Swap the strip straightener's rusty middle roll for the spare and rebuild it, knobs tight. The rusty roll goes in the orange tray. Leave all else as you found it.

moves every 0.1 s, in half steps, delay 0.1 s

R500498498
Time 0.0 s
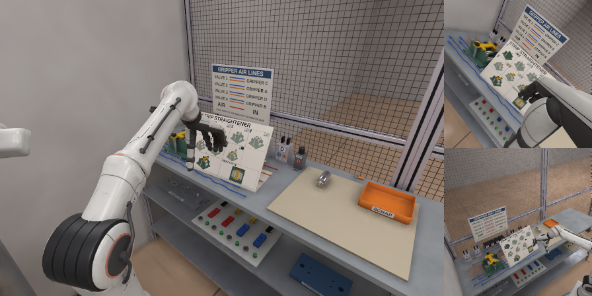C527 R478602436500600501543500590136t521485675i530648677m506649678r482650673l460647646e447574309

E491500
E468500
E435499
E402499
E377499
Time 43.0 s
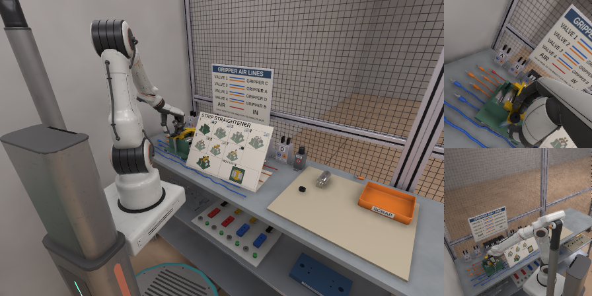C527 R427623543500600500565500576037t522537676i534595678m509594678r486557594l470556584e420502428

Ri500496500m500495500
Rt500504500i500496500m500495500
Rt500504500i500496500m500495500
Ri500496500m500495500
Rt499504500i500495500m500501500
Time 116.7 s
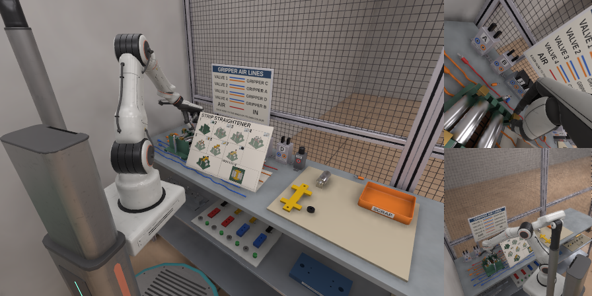C527 R458626558521596481567500574003t521549677i522582679m510564589r486560580l469559572e423511455

R507496495
R503500497500500500500
R500500500497500495500
R500502500495500493500
R500502497
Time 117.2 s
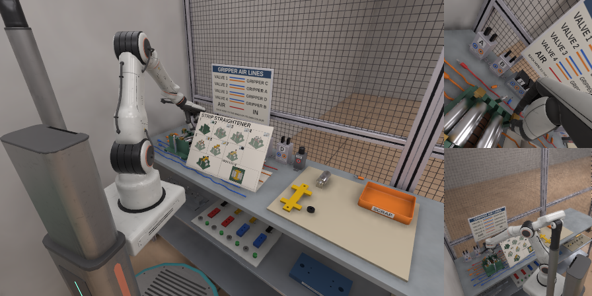C527 R459626558517597485567500574003t521549677i522582679m510564589r486560580l469559572e425509451

R500504497
hold
hold
hold
R501502496t503518494
R501506496
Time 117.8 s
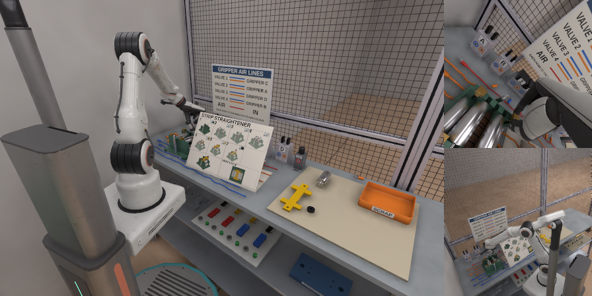C527 R459627558518597484567500574003t521549677i522582679m510564589r486560580l469559572e424510453

R501508496
R500508497
hold
hold
Rt502514496i503485495
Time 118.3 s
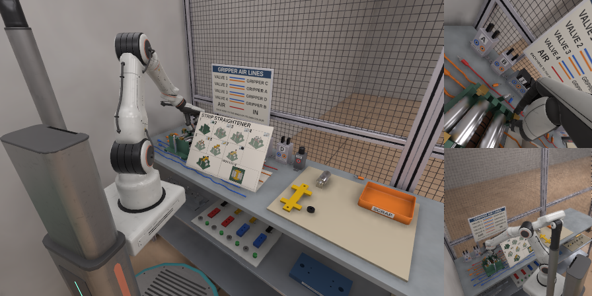C527 R459629558518597484567500574003t521549677i522582678m510564589r486560580l469559572e424510454

Rt501505499i501495499
Rt500499500i500501500
Rt500499500
Rt500498500i499502500
Rt500498500i499502500
Rt500495499i499507499m500499502r500499502l500499502
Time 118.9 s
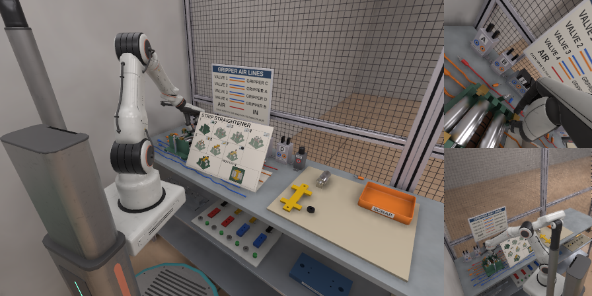C527 R459629558518597484567500574007t521546677i522584679m510564589r486560580l469559572e424510454

Rt500490500i499512499m500501505r500498506
Rt500492500m499498509r500498505l501497507
Ri499506500m499499505r500498510l501499504
Rt500499500i500501500m499498509r500499507l501497505
Rm500500508r500499506l501498504
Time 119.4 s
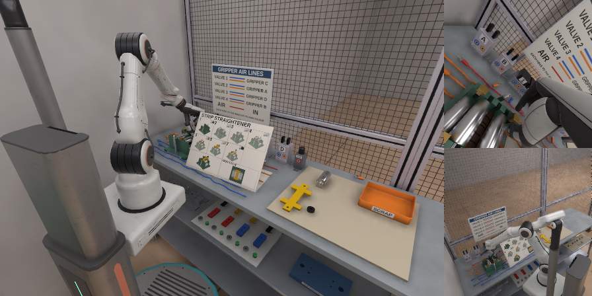C527 R459630558518597484567500574021t521537677i521596678m509562597r486557589l469557578e424510454

Rr500500503l501498504
Rm500500503
Rm500500501r500500501l500500502
Rm500500501l500501502
hold
R500494497
R495478493
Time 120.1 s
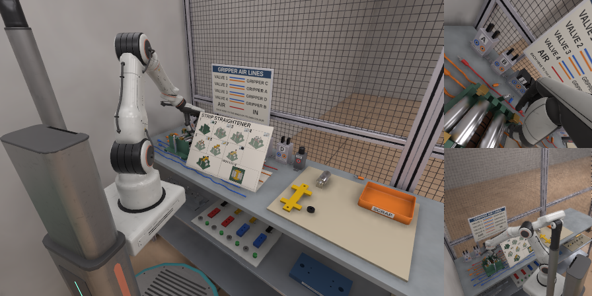C527 R459629558518597484567500574021t521537677i521596678m509562605r486557594l470555584e424510454

R486462488
R461468472
R437488456
R425498449
R430500450
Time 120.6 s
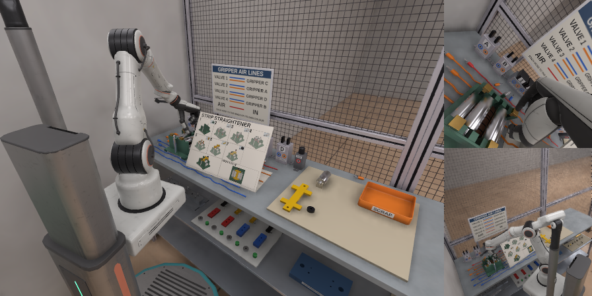C527 R451624553518597485567499574021t521537677i521596678m509562605r486557594l470555584e422507446

R442500457
R458500469
R478500483
hold
hold
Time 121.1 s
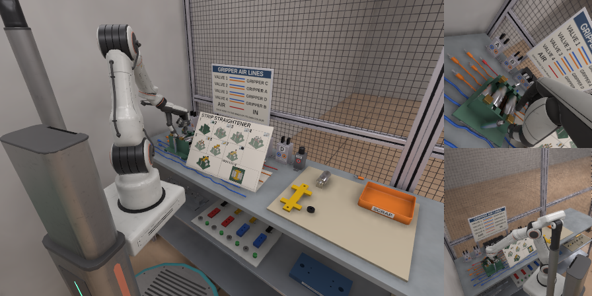C527 R437624544518597485567499574021t521537677i521596678m509562605r486557594l470555584e419505439

hold
hold
hold
hold
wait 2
R501510496
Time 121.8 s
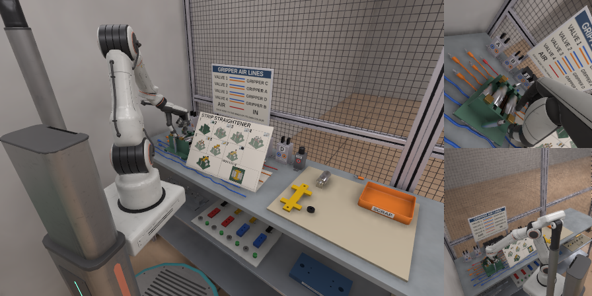C527 R437624544518597484567500574021t521537677i521596678m509562605r486557594l470555584e419505440

R501520496
R503522497
R501518498
R501512498
hold
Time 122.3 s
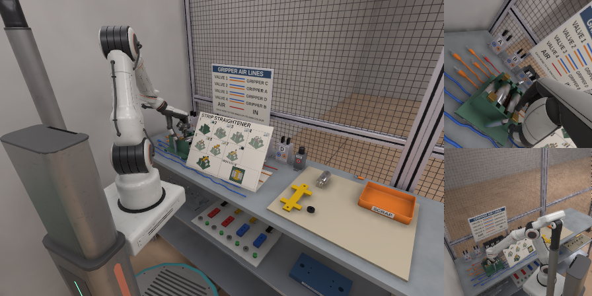C527 R437629544518597484567500574021t521537677i521596678m509562605r486557594l470555584e418505442

hold
Rt501501500
Rt500505500i500496500
hold
Rt500505500i500495500
Rt500504500i500495500
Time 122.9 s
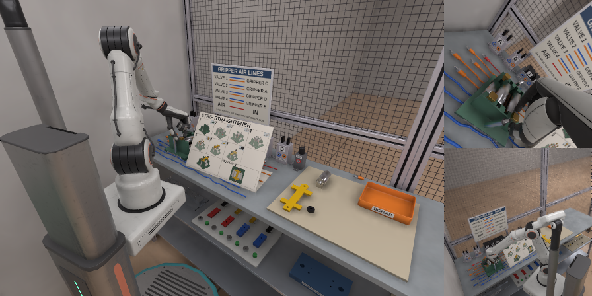C527 R437629544518597484567500574015t521541677i522593678m509562605r486557594l470555584e418506443

Rt500504500i500495500
Rt500504500i500495500
Rt500504500i500495500
Rt500504500i501495500
Rt500504500i501495500
